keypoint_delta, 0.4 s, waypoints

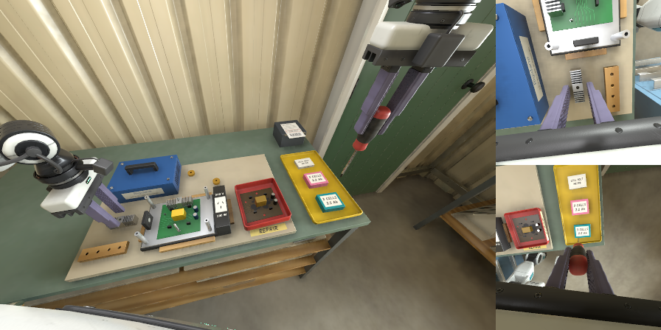R 257 189 302, 0 100 0, 100 0 -6, 29. L -371 430 225, 0 100 0, 21 0 -98, 34. Base. Head 8 45. Camera 498, 0 71 71, 100 0 0

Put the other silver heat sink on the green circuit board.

R500499500529501498472501501 L499523500500500501501500501
